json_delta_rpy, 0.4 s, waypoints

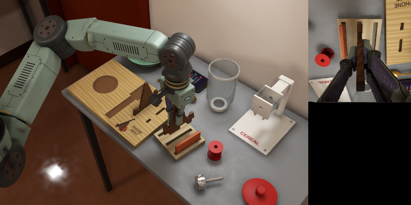R 630 -267 121, 0 0 -100, 33 95 0, 7. Base. Camera 132 -588 853, 52 42 -74, 58 -81 -5

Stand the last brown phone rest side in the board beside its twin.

{"arm": {"position": {"x": 2.1, "y": 4.1, "z": 1.2}, "rotation": {"roll": 0.0, "pitch": 0.0, "yaw": 22.7}, "grip": 0.00}}
